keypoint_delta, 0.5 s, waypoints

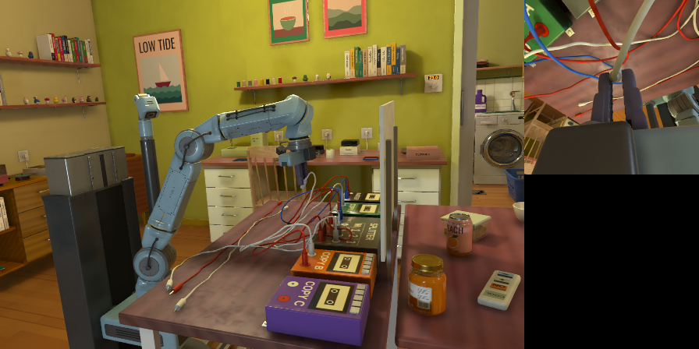R 106 229 1090, 7 100 -2, -67 3 -74, 11. Base. Camera 392, -1 19 98, 100 7 0

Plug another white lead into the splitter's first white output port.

R538518434554479436570477451
